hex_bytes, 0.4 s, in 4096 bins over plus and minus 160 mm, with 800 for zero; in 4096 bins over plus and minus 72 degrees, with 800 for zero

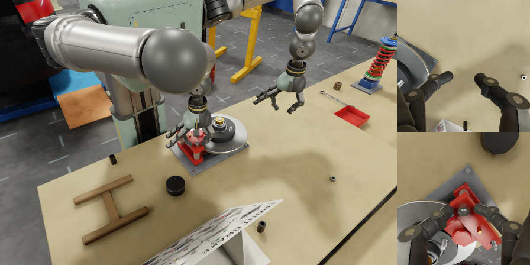R 1 580 590, -1 100 -1, -100 -1 -4, 30, tips 0 -25 145, 23 99 132, 0 23 147, -23 102 129. L 324 513 709, 1 100 1, 91 0 -41, 31, tips 0 25 145, 23 -102 129, 0 -23 147, -23 -103 129. Base. Camera 707, 1 67 74, 100 -1 0

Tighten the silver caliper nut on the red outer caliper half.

7FC8017A2800800800C638008008008008137F5800800800800800800800800800800800800C11800800800800800800800800800800800800800800800
